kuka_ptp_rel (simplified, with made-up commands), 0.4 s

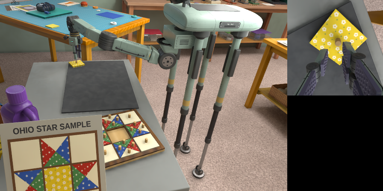R joints 5 105 95 60 74 94 -36, 755 -372 79, -1 1 -100, -48 -88 0, 24. Torso joints 571. Base. Camera 716 1226 750, -24 -81 -53, -97 24 7

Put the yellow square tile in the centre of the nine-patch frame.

PTP_REL {A1 1.91, A2 -0.39, A3 0.37, A4 -2.75, A5 0.30, A6 0.23, A7 0.84}
